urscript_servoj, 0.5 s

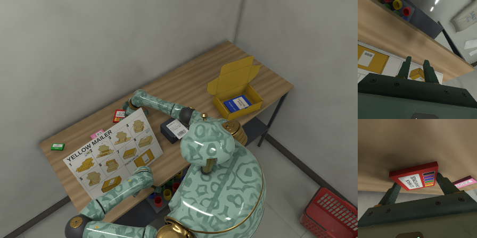R joints 65 22 -34 47 72 -70 -5, 735 -269 816, 51 27 -81, -46 89 0, 92. L joints 98 26 -104 133 92 -104 141, 385 74 878, 33 -1 -95, 3 100 -1, 32. Torso joints 271. Base. Camera -13 384 2057, 29 -52 -80, -86 -51 1
servoj([1.1298, 0.3798, -0.5889, 0.8198, 1.2543, -1.2132, -0.0822]) # right
rq_move(42) # right
servoj([1.7038, 0.4612, -1.8174, 2.3157, 1.6011, -1.8087, 2.4574]) # left
rq_move(180) # left
set_torso([0.271])
set_base([0.000, 0.000, 0.0000])

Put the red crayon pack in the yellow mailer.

servoj([1.1259, 0.4513, -0.5746, 1.0073, 1.3003, -1.3675, 0.0691]) # right
rq_move(49) # right
servoj([1.7043, 0.4602, -1.8178, 2.3164, 1.6015, -1.8095, 2.4593]) # left
set_base([0.000, 0.000, -0.0003])
